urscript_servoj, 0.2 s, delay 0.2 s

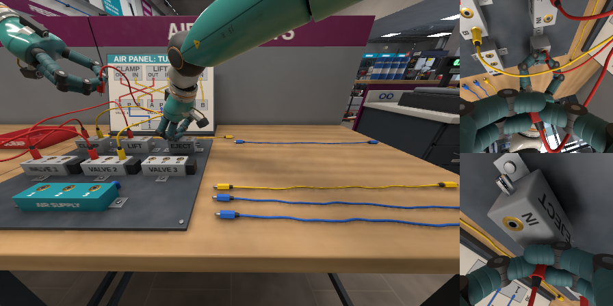R joints 102 9 -94 46 -90 41 90, 638 161 906, 45 36 -82, -84 49 -24, 0, tips 0 -9 130, 12 -2 129, -12 13 131. L joints 76 74 -58 69 -45 72 -4, 576 291 1043, 19 -73 -66, 95 -2 30, 0, tips 0 11 131, 12 -1 127, -12 -11 131. Torso joints 474. Base. Head 0 26. Camera 199 0 1058, 90 0 -43, 0 -100 0
servoj([1.7820, 0.1549, -1.6435, 0.7995, -1.5778, 0.7209, 1.5695]) # right
rq_move(255) # right
set_thumb([0.000, -0.009, 0.130]) # right
set_index([0.012, -0.002, 0.129]) # right
set_middle([-0.012, 0.013, 0.131]) # right
servoj([1.3185, 1.2896, -1.0187, 1.2032, -0.7779, 1.2510, -0.0697]) # left
rq_move(255) # left
set_thumb([0.000, 0.011, 0.131]) # left
set_index([0.012, -0.001, 0.127]) # left
set_middle([-0.012, -0.011, 0.131]) # left
set_torso([0.474])
set_base([0.000, 0.000, 0.0000])
set_head([0.0011, 0.4495])

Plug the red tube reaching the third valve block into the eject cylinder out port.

servoj([1.7887, 0.1525, -1.6413, 0.7969, -1.5703, 0.7403, 1.5619]) # right
rq_move(241) # right
set_thumb([0.000, -0.015, 0.130]) # right
set_index([0.012, 0.003, 0.128]) # right
set_middle([-0.012, 0.018, 0.131]) # right
servoj([1.3211, 1.2928, -1.0170, 1.2061, -0.7775, 1.2513, -0.0683]) # left
set_thumb([0.000, -0.001, 0.123]) # left
set_index([0.012, 0.002, 0.125]) # left
set_middle([-0.012, 0.006, 0.119]) # left
